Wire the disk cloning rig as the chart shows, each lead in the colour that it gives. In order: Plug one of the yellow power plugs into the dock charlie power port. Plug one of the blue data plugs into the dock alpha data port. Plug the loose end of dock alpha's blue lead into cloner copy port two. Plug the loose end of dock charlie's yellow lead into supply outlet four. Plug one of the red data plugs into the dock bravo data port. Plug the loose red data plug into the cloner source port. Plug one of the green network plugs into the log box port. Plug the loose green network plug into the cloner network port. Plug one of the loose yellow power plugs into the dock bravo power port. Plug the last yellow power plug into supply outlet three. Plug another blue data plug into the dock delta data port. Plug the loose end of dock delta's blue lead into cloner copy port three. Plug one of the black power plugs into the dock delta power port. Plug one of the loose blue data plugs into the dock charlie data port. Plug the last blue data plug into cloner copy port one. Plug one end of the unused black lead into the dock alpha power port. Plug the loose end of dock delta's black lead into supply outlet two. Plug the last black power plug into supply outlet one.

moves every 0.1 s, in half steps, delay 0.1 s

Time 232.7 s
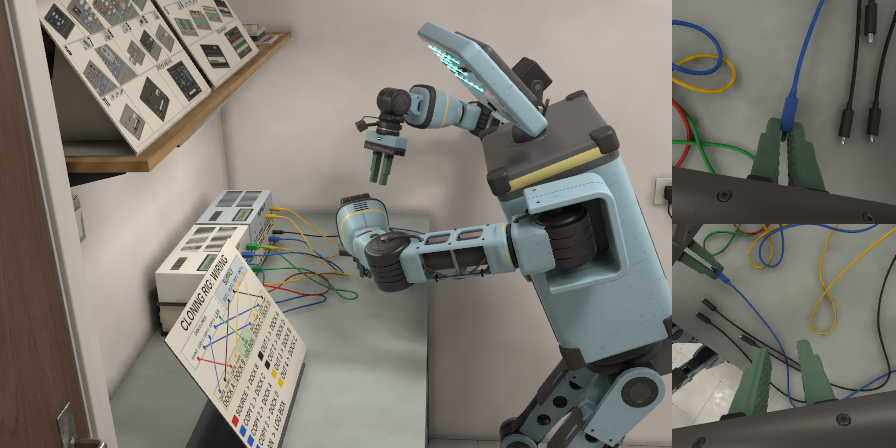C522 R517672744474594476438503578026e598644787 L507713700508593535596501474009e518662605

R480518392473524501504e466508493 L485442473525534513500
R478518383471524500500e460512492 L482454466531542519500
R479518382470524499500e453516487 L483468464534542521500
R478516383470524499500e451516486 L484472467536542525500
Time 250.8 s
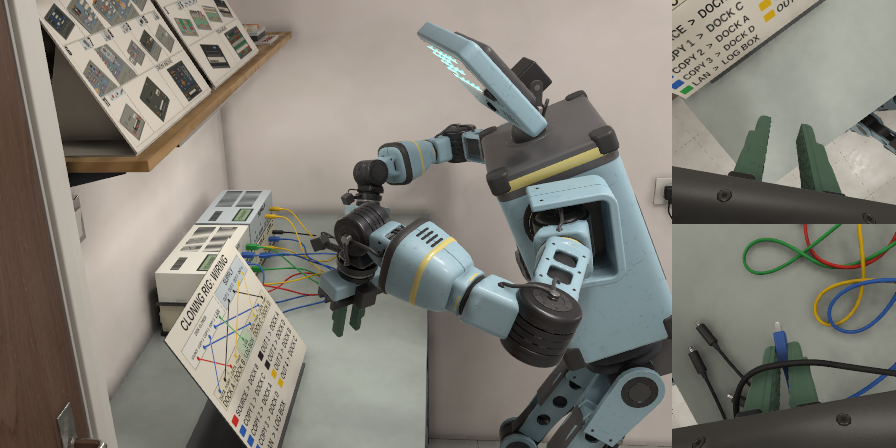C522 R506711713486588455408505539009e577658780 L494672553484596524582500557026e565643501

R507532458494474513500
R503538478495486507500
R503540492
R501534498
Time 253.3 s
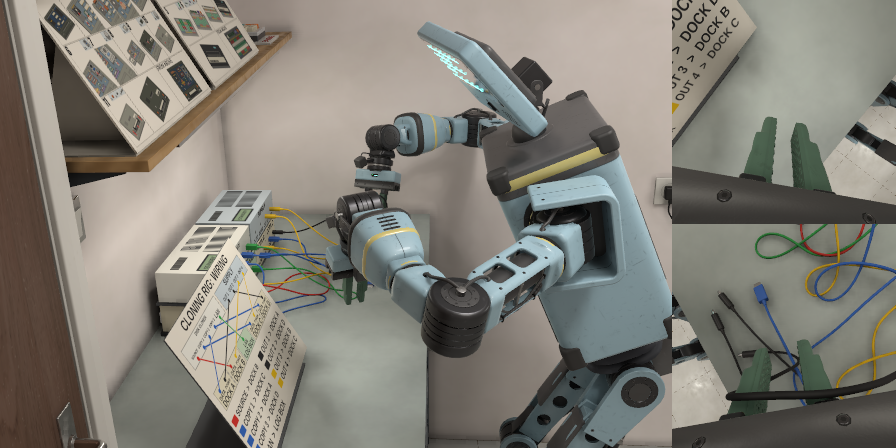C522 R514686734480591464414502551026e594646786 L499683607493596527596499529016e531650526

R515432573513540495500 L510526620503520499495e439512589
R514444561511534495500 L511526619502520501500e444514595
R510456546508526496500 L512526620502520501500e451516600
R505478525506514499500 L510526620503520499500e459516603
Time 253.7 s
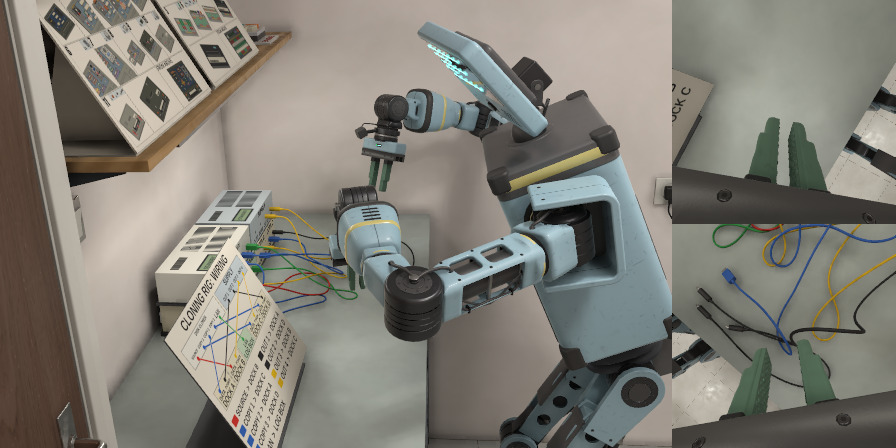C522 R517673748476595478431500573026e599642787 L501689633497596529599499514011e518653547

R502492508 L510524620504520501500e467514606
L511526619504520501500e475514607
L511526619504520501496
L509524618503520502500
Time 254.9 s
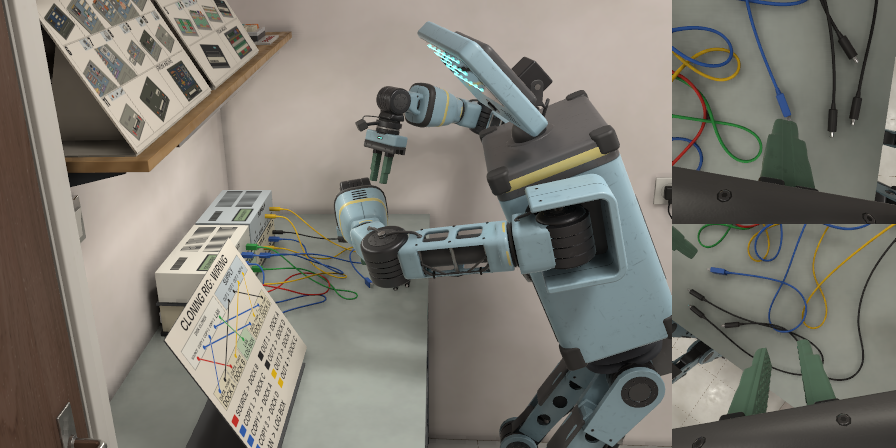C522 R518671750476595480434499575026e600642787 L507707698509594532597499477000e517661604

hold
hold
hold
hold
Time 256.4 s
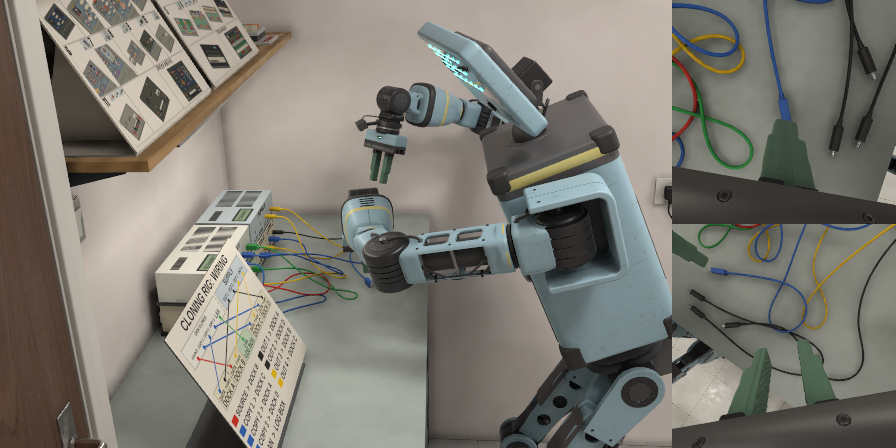C522 R518671750476595480434499575026e600642787 L509714698499594533600499504000e518664604

L510524492502454501500
L509520494502462501500
L505516496502470501521e501506498
L502508497500484500500
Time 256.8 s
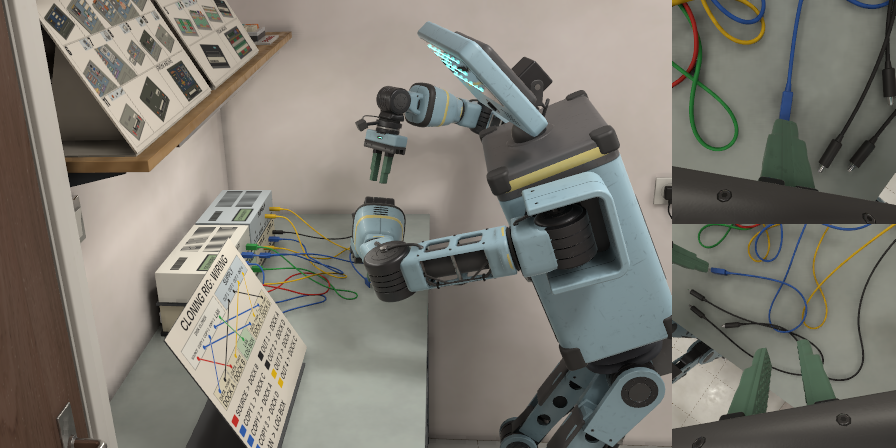C522 R518671750476595480434499575026e600642787 L510718697490594532595500530000e518667602

L501502498500494500500
L500500500
L499502502
L498514506
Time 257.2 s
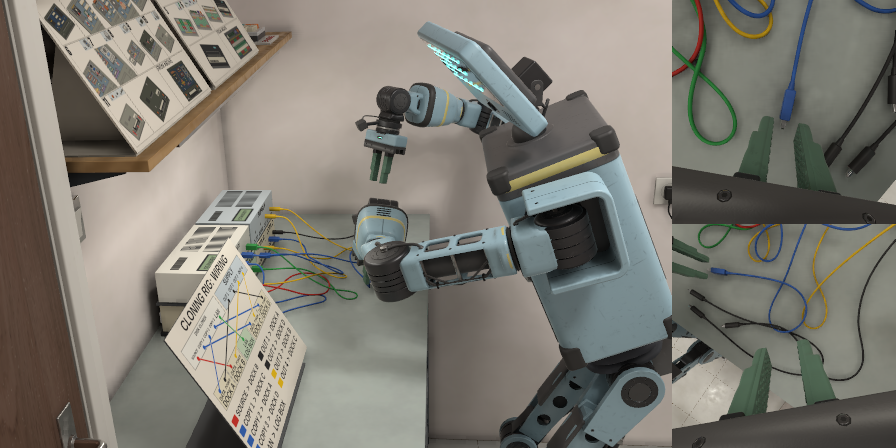C522 R518671750476595480434499575026e600642787 L510719697488594532594500535021e518667602

L497526508
L497526508
L498518506500500500479
L501510503
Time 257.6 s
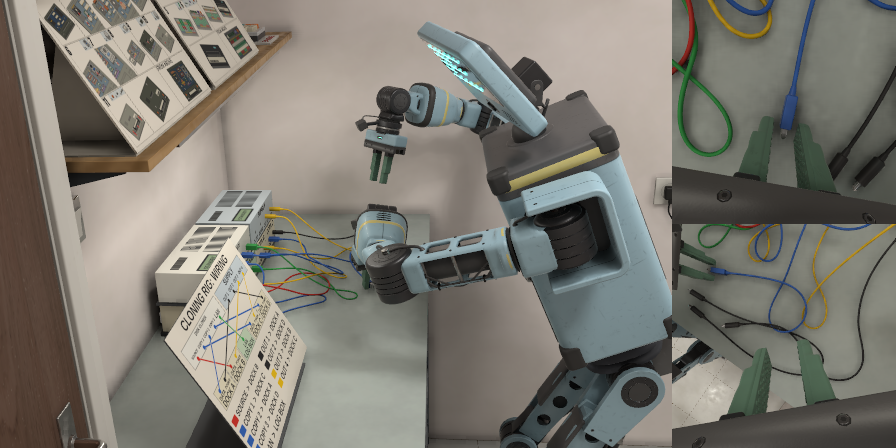C522 R518671750476595480434499575026e600642787 L510724698488594532594500535014e519670604

hold
hold
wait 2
L500488500500500500506
L500468500
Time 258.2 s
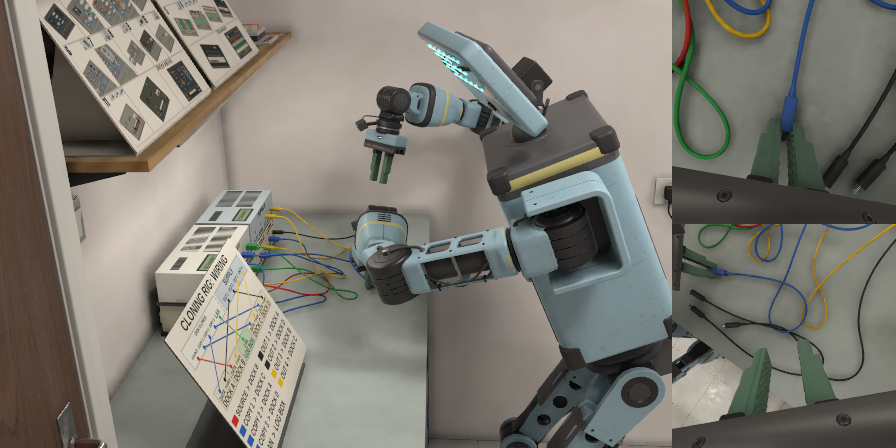C522 R518671750476595480434499575026e600642787 L510724698488594532594500535009e519670604

L499448502
L500438500
L500436500
L500440500e492464502
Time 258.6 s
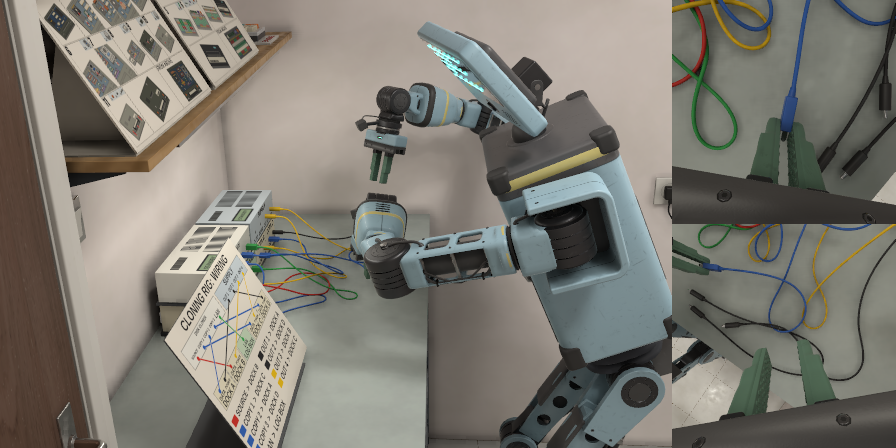C522 R518671750476595480434499575026e600642787 L510713699488594532594500535009e518664604

L500452500e493468503
L500464500
L500482500
hold
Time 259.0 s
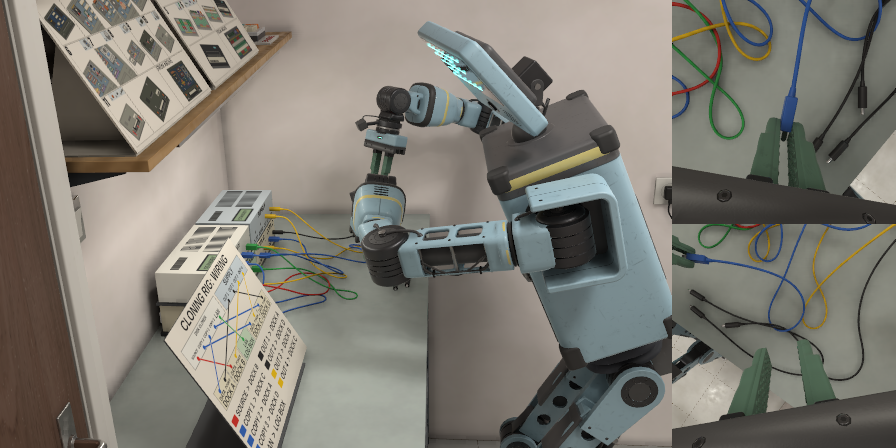C522 R518671750476595480434499575026e600642787 L510703698488594532594500535009e517659604

hold
hold
B500503500
B501509501
B501517502
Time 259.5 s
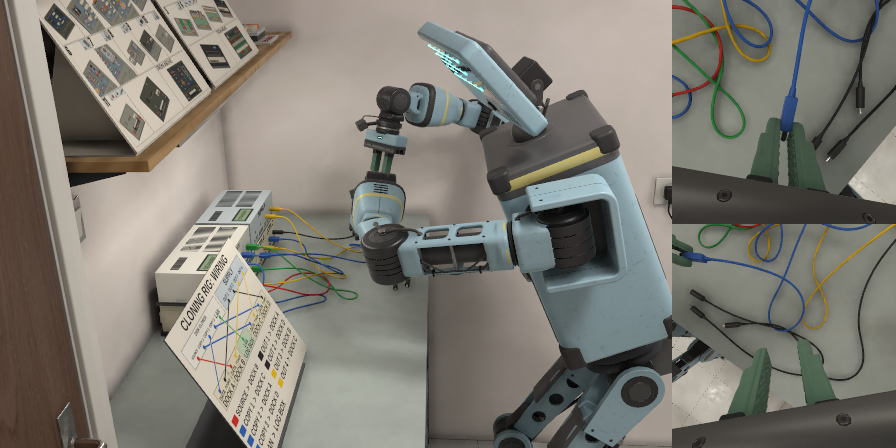C522 R518671750476595480434499575026e599642786 L510703698488594532594500535009e516659603

B501522503
B501522503
B501516502
hold
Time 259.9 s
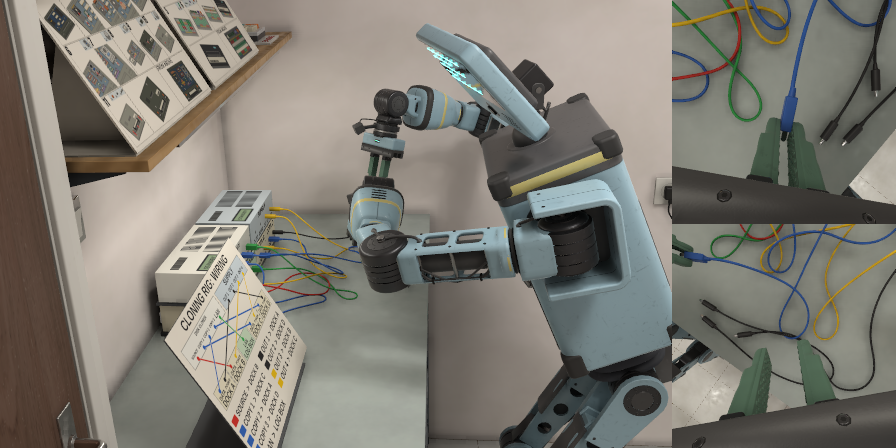C522 R515671739476595480433498575026e596642777 L507703688488594532593500536009e515659593

hold
hold
hold
hold
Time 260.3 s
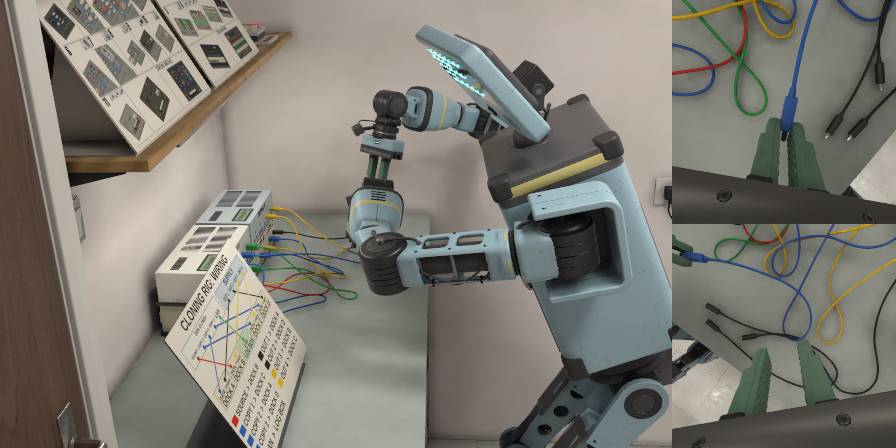C522 R515671740476595480433499575026e597642777 L507703688488594532593500536009e515659594

hold
hold
L500500500500502500500
L495494494505514503500
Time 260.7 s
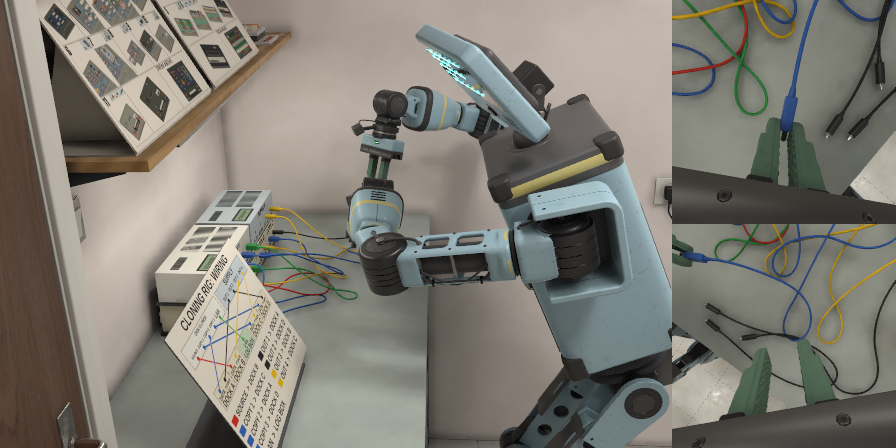C522 R515671739476595480433499575026e597642777 L507703688488594532593500536009e515659593

R499500494 L490486486509530508500
R494498469493506500500 L487480479515544513500
R490496440484514501503 L484478477518554517500
R485494412478520500500 L484478474520556521500
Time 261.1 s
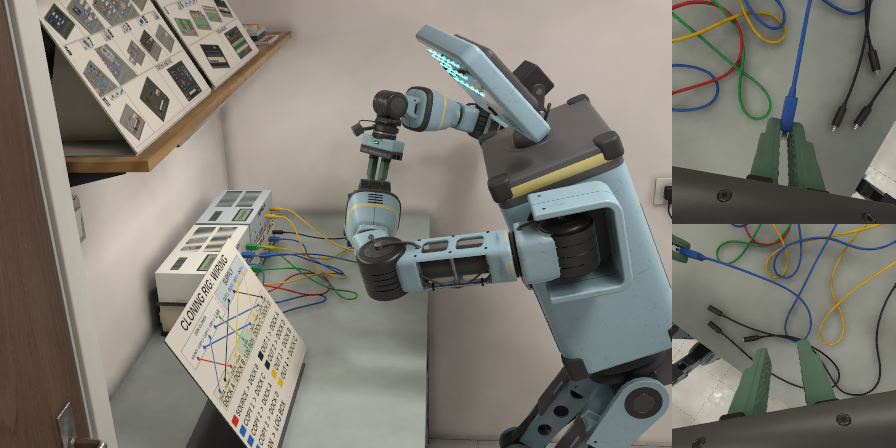C522 R514671735475594477436501577027e595642777 L505700685490590542599505512009e513660583

R481492393474524499500 L484474474520556524500
R480492384471526500500 L482474473522554525500
R480492384470526499500 L482474473522554527500e500506437
R480492384468524497500 L484474474523552530500e501506438
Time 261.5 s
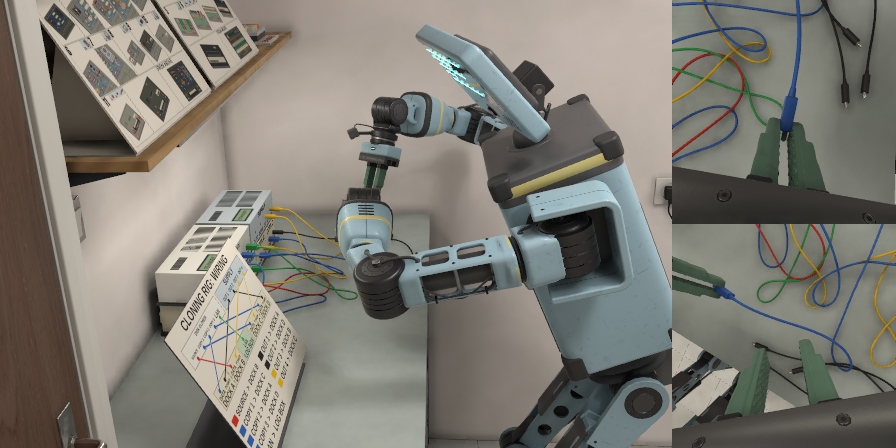C522 R510669712470588464450518585029e585644775 L501695679496581558594524474009e512662570

R480492387469522496503e446504483 L484474474523550533500
R480496392472522495500e444504479 L482476473524548536500
R480496394472520495504 L482472473526546537500
R482502403475518495500 L483472471527544538500
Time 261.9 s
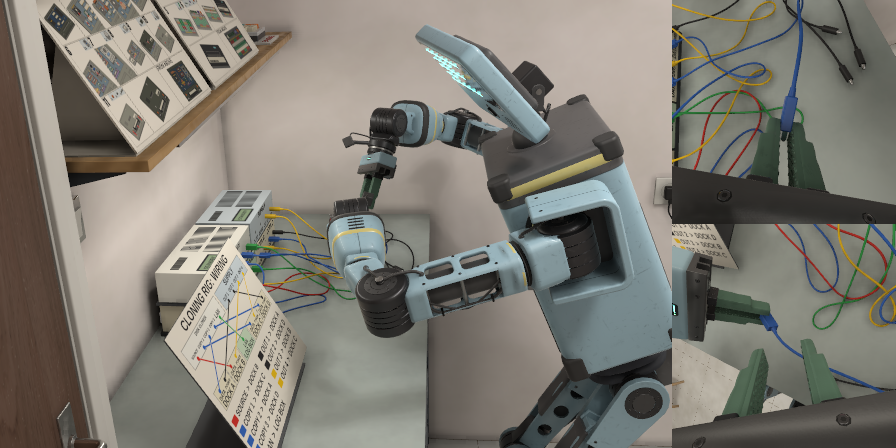C522 R506667688466580450465539585033e572645770 L498689673501569572569552450009e514664558

R482510417479514495500 L485476473526542540500
R483516440487508498500 L485474475528538541500
R484522463494504498500 L486476478526534540500
R490516483 L487480479521528534500
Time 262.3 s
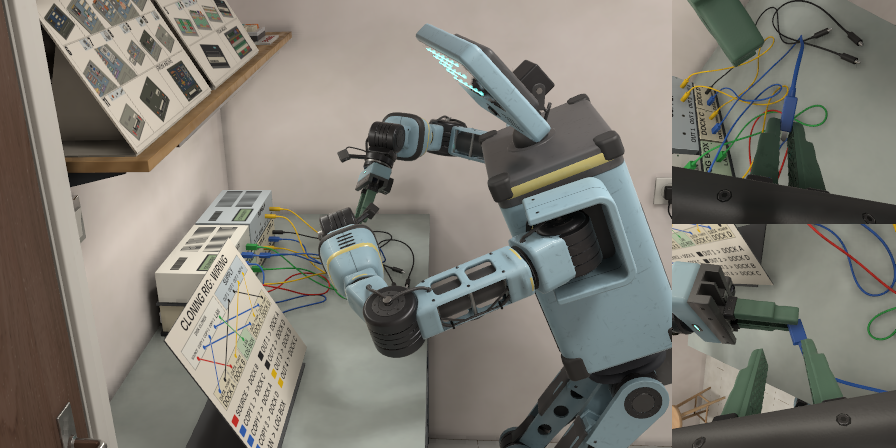C522 R502670672464574443473551582033e563649765 L494683667506554584535577447009e517670550

L491484484515520525500
R502500501 L496492492510510514500
hold
hold
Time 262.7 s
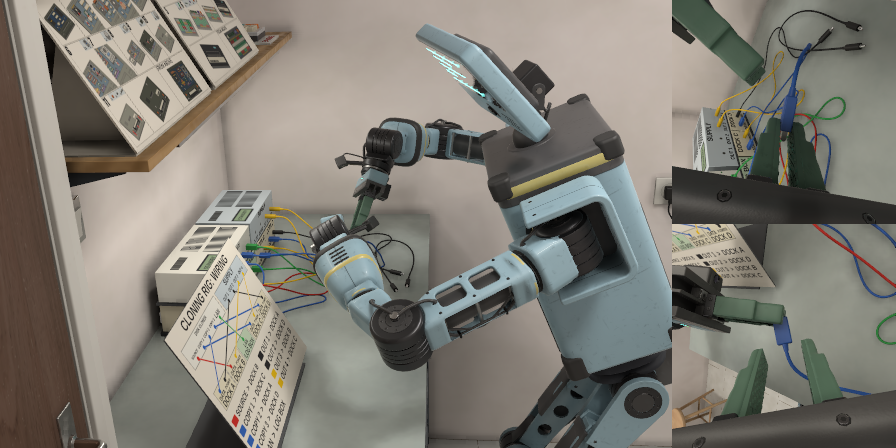C522 R502671671464574442474551582033e563649764 L493681665508547588516587453009e518673548

hold
hold
hold
R501500503 L502500501
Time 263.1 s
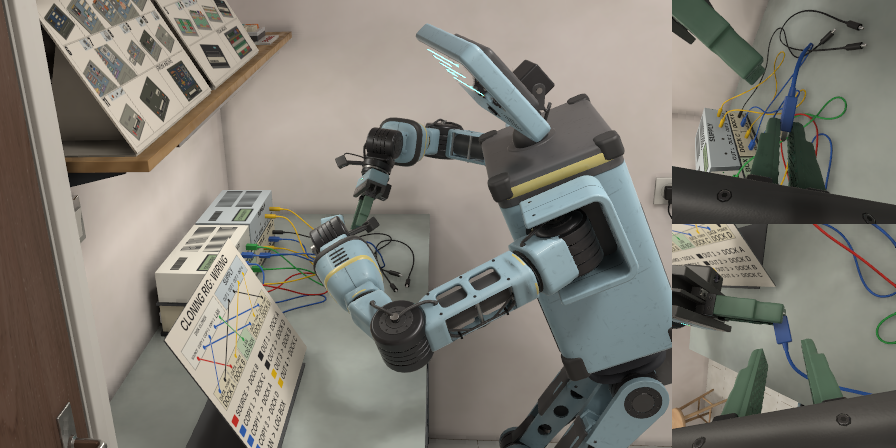C522 R502671671464574442474551582033e563649764 L493681665508547588516586453009e518673548

L501500503
hold
hold
hold
R495512489499498502500
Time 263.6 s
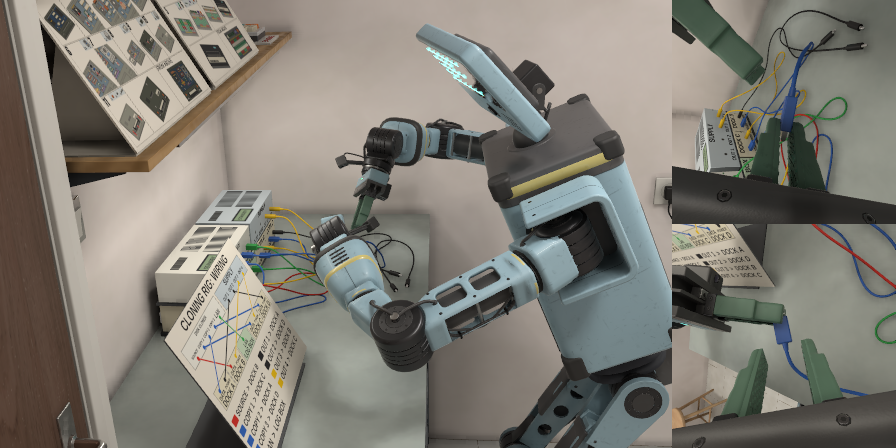C522 R502671671464574443474551582033e563649764 L493681665508547588516586452009e518673548

R489526480
R485534475e480510486
R485532475
R491524482
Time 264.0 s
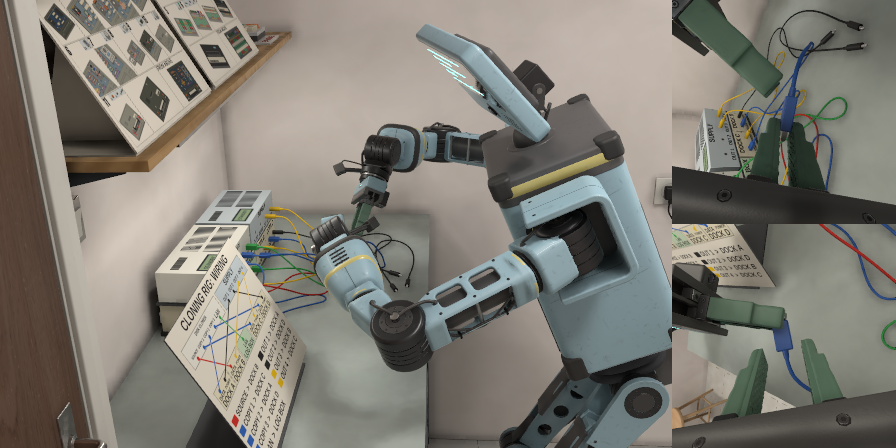C522 R499677667464573442473551581033e559652762 L493681665508547588516586452009e518673548

R493514488
R497508493
hold
hold
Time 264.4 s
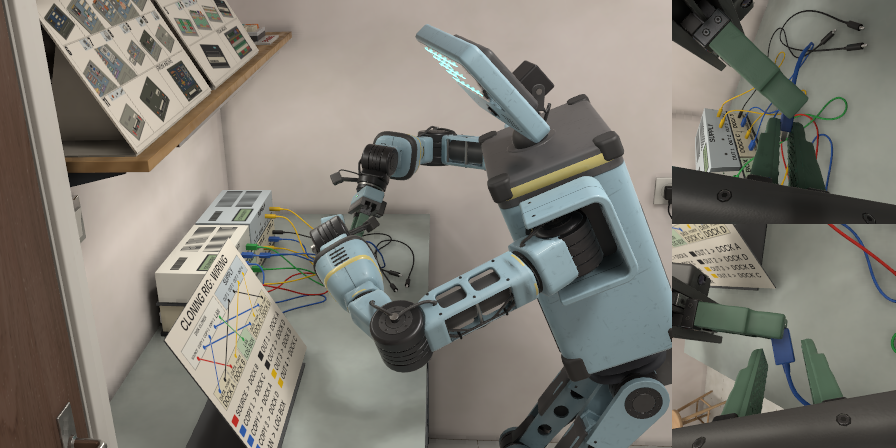C522 R498679665464573442473552581033e558653761 L493681665508547588516586452009e518673548

R499500502500500500467
hold
hold
hold
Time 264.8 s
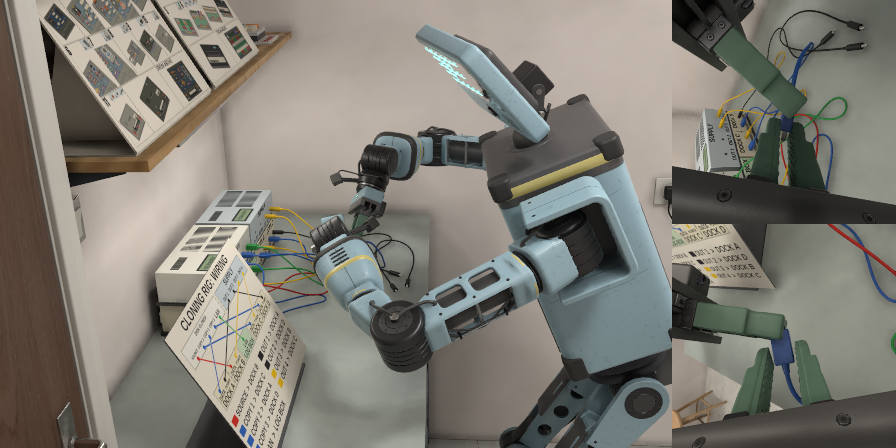C522 R498680665464573442473552581016e558653761 L493681665508547588516586452009e518673548

hold
hold
R500498500500500500506 L500500500500500500517
hold
hold
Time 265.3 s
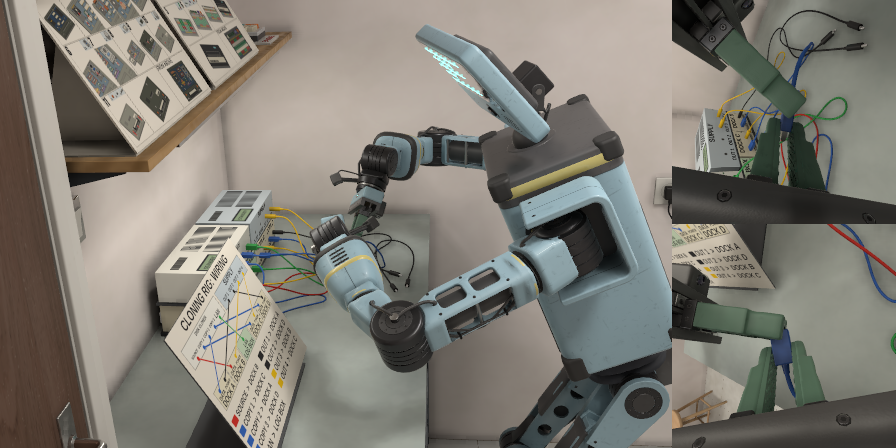C522 R498679665464573442473551581016e558653761 L493681665508547588516586453016e518673548

R501500498
L500496490
L498486474
L498480453496498495500e505480460
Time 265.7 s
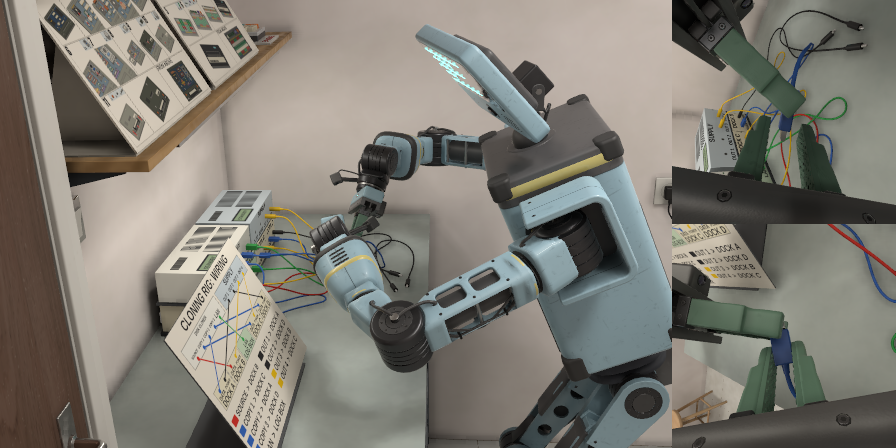C522 R498679665464573442473552581016e558653761 L493680664508547588516586452026e519672546

L497478430491492489500
R486502500504502501500 L497482416488486482500
R460504499513508499500 L499488410484480474500
R432504497520516499500 L498492407480474469500
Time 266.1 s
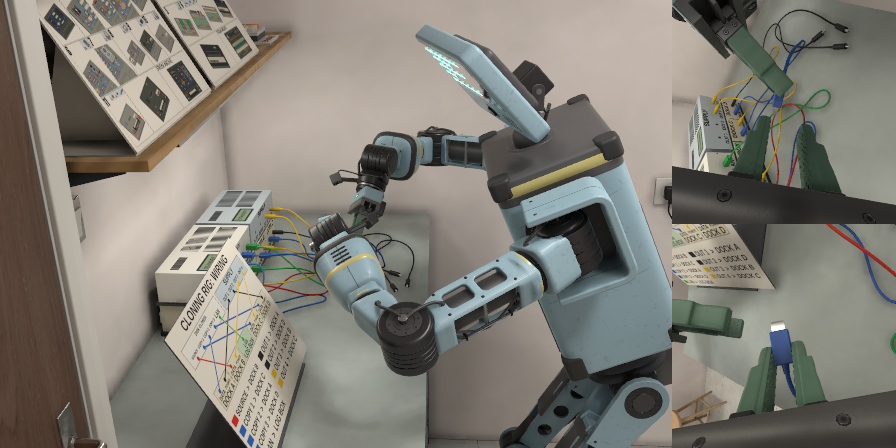C522 R496680665464574444474550583016e555652758 L492676649506552585529581449026e522667533

R409504496526522501500 L498494404479472466500e526460433
R397504495529526503500 L501496403479468466500
R394502495532526503500e430466418 L501496403479466466500
R397504498529526503500e437466415 L501496403478464468500
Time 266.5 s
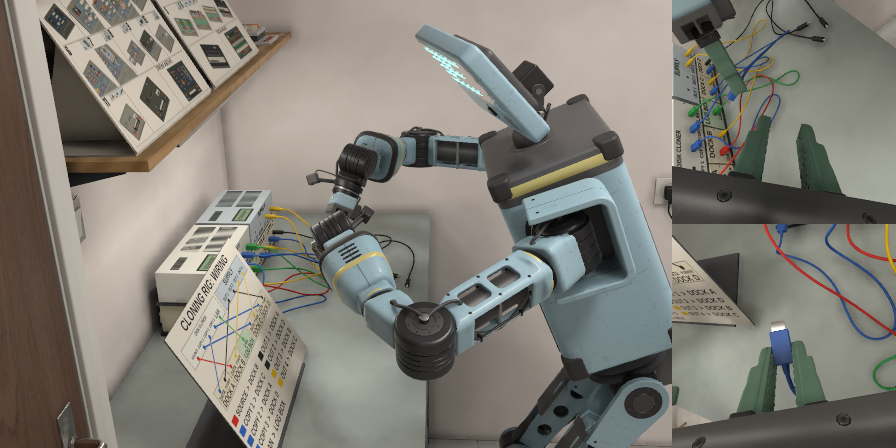C522 R477681664457583465488533594016e541647744 L492675628502563577558562448026e528659519

R400506497529524503500e443472410 L502498402478462468500
R403512497528524505500e450480407 L502500402480462469500
R407516497527524506500e456486405 L499498402482460470500
R421532502523520506500e467498417 L501496403480458472500
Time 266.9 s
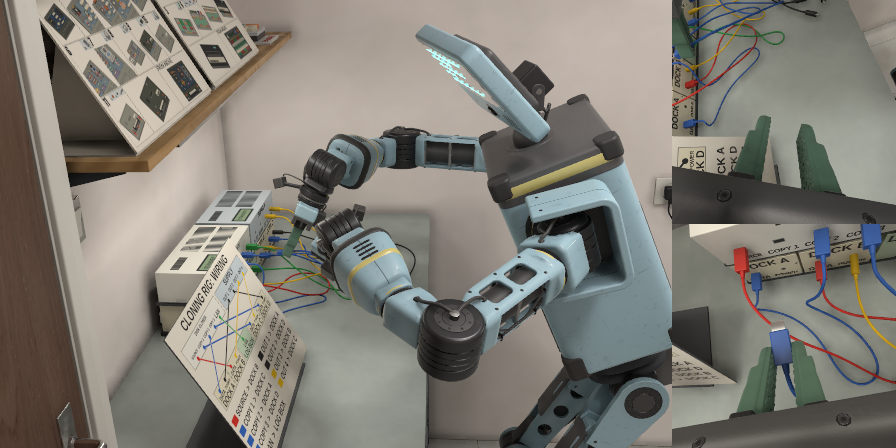C522 R456684664452587491505513599016e530643725 L492674607497574567583538461026e537652508

R442550504517514504500 L501496403481456475500
R455554506509508501500 L501498403481456475500
R459542506504504501500 L501498403483456476500
R464524507 L499496402483454479500
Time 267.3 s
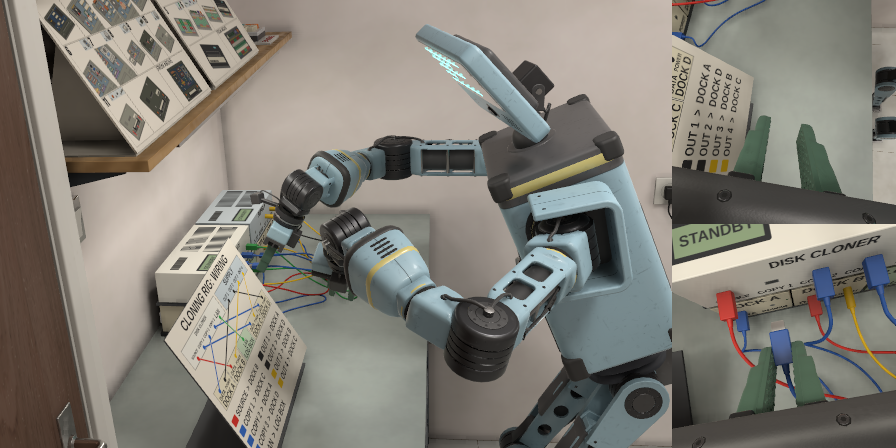C522 R443694664451587505514503599016e526646713 L493673586493584554598517487026e547647500

R471512504 L500496401484452481500
R481504504 L500496401482452483500
R492502502 L502496402484452484500
L500498405486452485500
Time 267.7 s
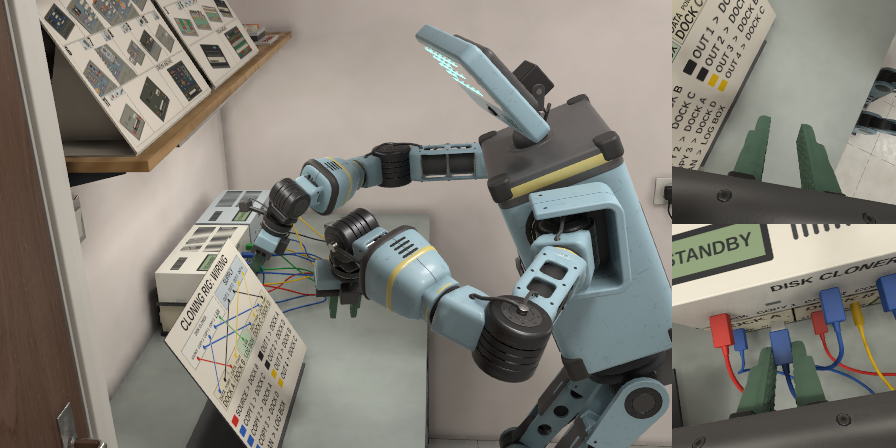C522 R438696666450587506514502599016e526647710 L493672564488591540598503521026e557644494

L499498410486454488500
L501496421488458492500
L501498438490466493500
R500498500 L501498460493478495500
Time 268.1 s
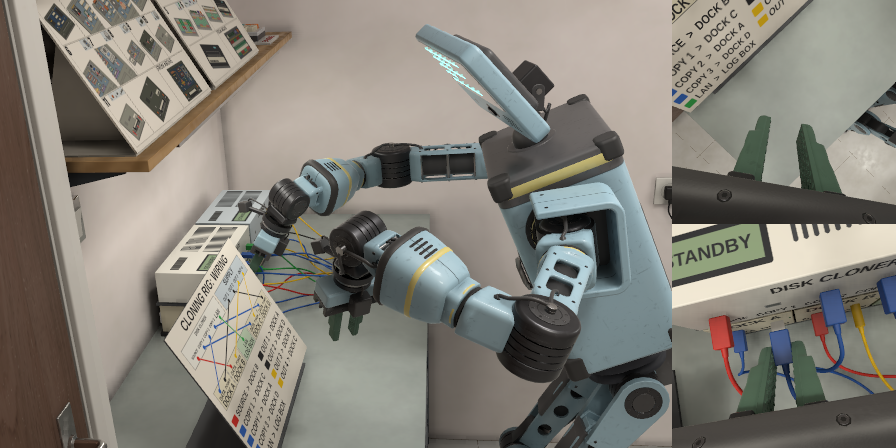C522 R438696665450587505514502599016e526647710 L493672548484595529587499549026e563643491

L500500483
L501500496
hold
hold
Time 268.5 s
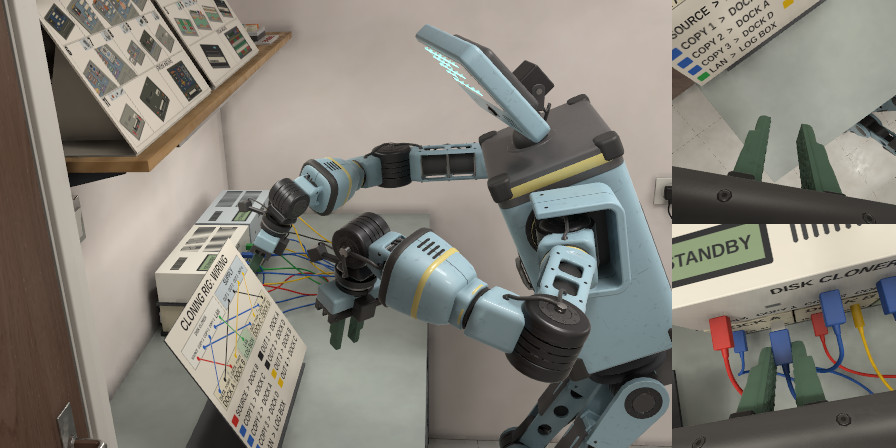C522 R438696665450587505514502599016e526647710 L493672542484596524582499557026e565642491

hold
R490502500501500503490 L499500502
R479504503501500506500
R477504501
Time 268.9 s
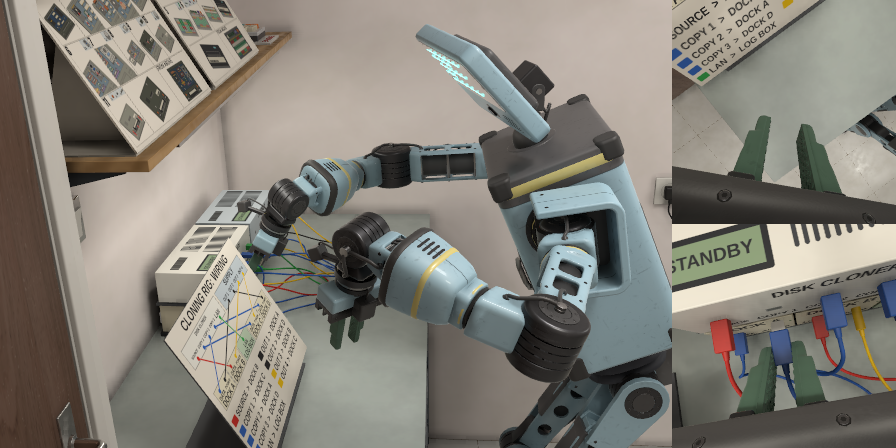C522 R436697666449586506514502599016e526648708 L493672543484596524582499557026e564643491

R479500503
R479498503
R478500504
R475500505
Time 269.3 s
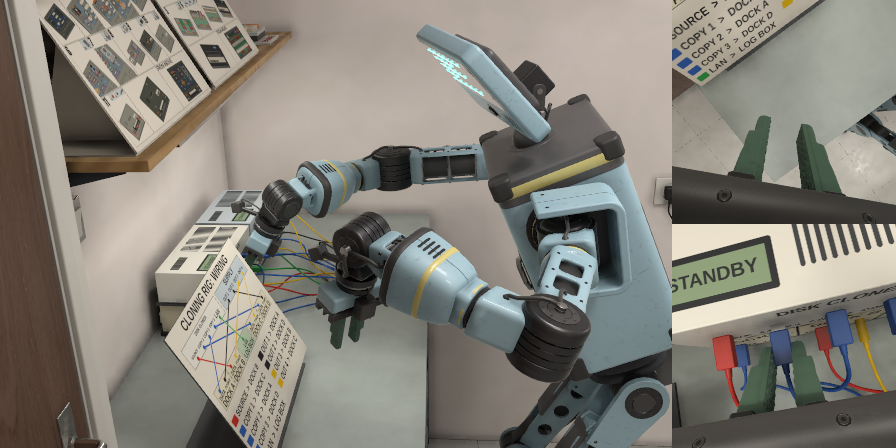C522 R433697666449586506514502599016e525648704 L493671543484596524582499557026e564643491

R475500505
hold
hold
hold
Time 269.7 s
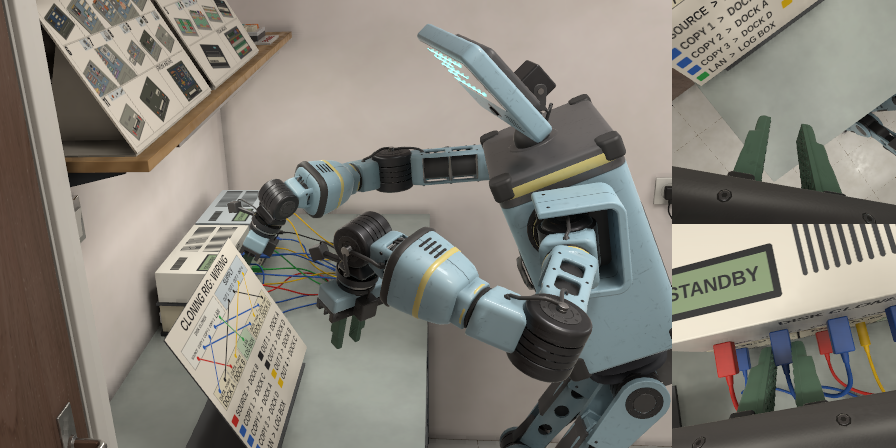C522 R432697666450586506514501599016e525648702 L493671543484596524582500557026e564643491

hold
R492500502
R500500500
R506500499
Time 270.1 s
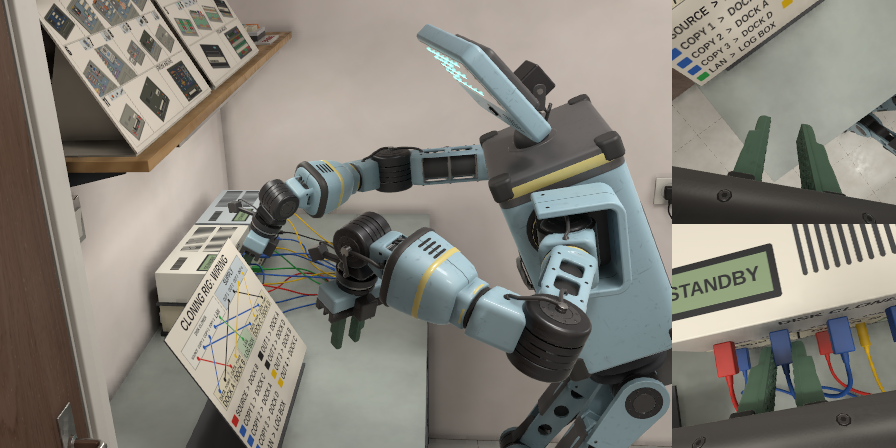C522 R432697666449586506514502599016e525648704 L493672543484596524582499557026e564643491

R507500497
R507500497
hold
hold
R496500499
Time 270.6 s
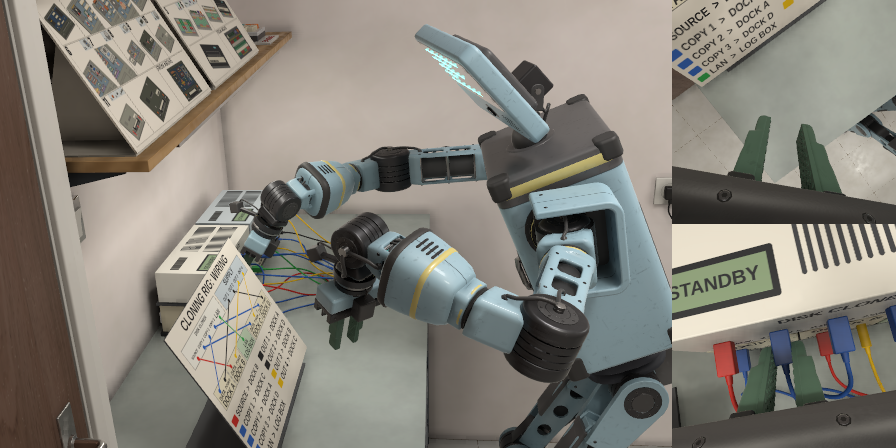C522 R432697666448585506514502599016e525648705 L493672543484596524582499557026e564642491

R487498501
R486500503
R487500501
R492500502
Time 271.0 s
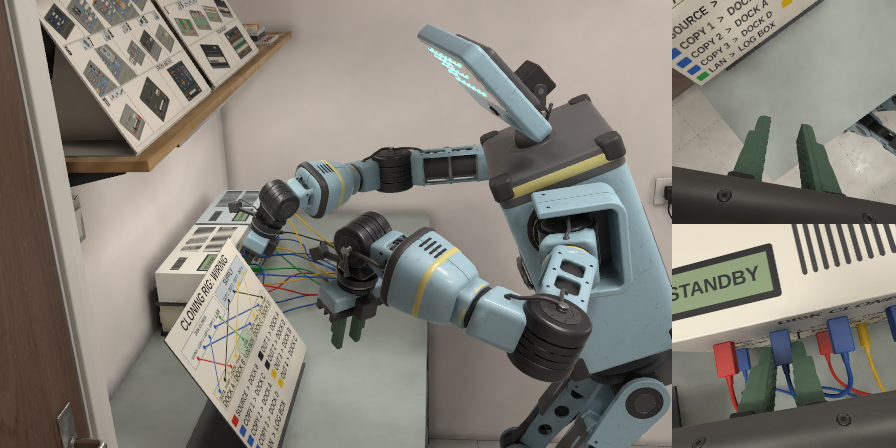C522 R432697666449586506514501599016e525648702 L493671543484596524582499557026e564643491

R497500501499500504517
R500500500
R500500500499500502500e499492504
hold
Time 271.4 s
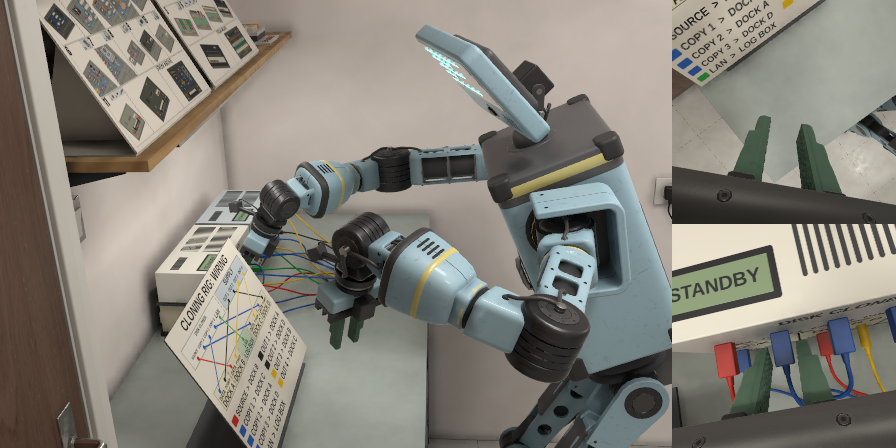C522 R431697666448585506514502599033e525648704 L493672543484596525582499557026e564642491

R502496501
R511482498
R523464499501496498500
R543458505506482492500
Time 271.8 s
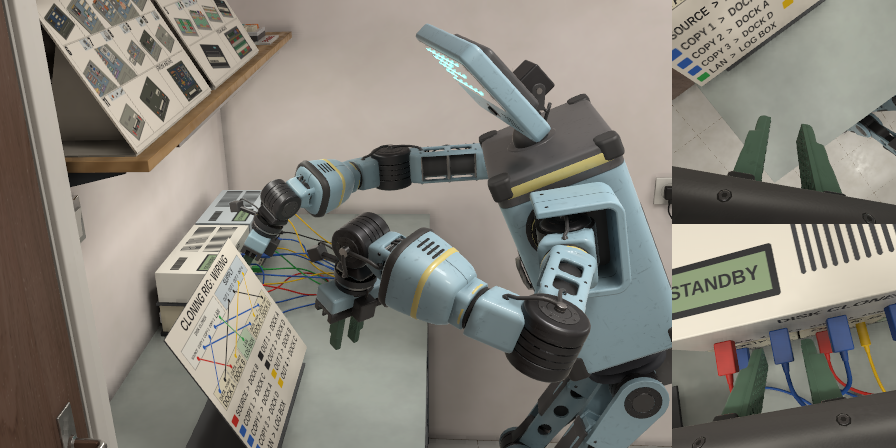C522 R433694666448585505514502599033e525645707 L493672543484596525582499557026e564642491

R560468515510466482495
R565480522509452477500
R562496526508444474500
R558506528507442476500
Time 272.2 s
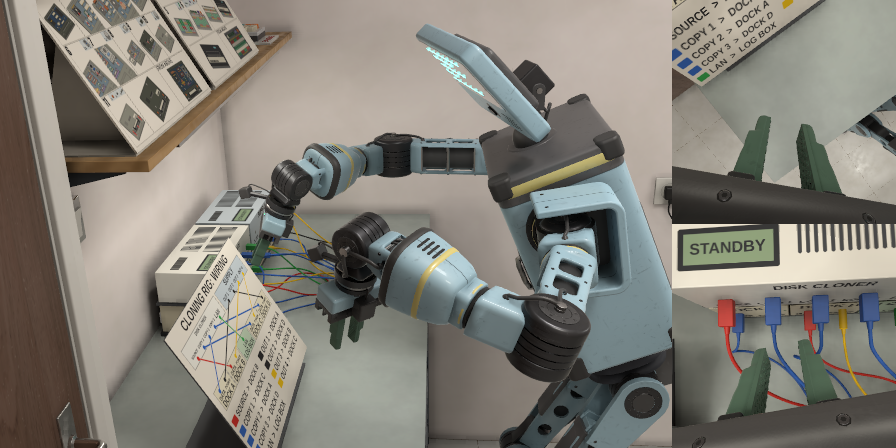C522 R445688669458591498487496599028e528643720 L493672543484596525582499557026e564642491

R557510527506440477495e516498547
R557512527503438478500
R556512528500438478497
R556514528498438482500
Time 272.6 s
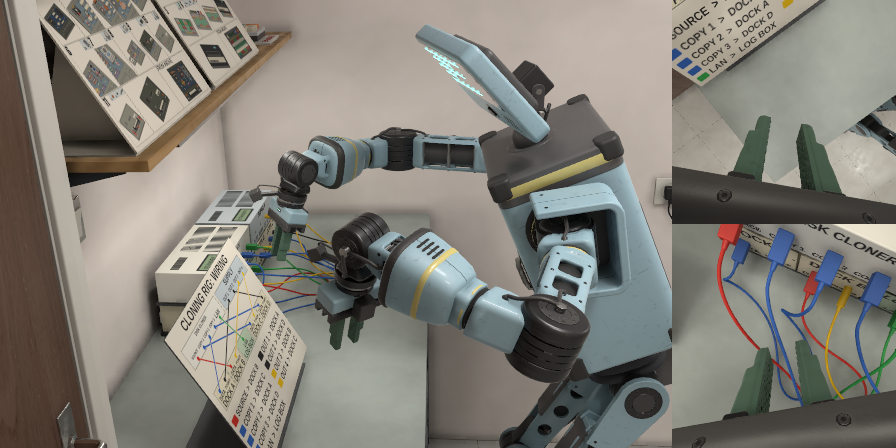C522 R457690675476596487444497583020e532644729 L493672542484596525582499557026e564643491

R554516527494438484497
R553516529493438485500
R553514529490438486497
R554514527486438488500e518512530
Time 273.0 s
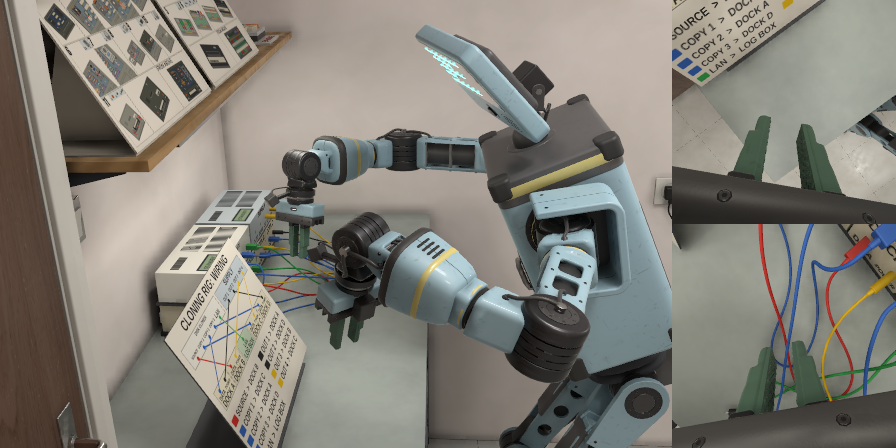C522 R469693681494597477413507550014e536648737 L493672543484596525582499557026e564643491

R554514527483438489497
R553514529481438492500
R554516527478440493500
R554516527476442493500
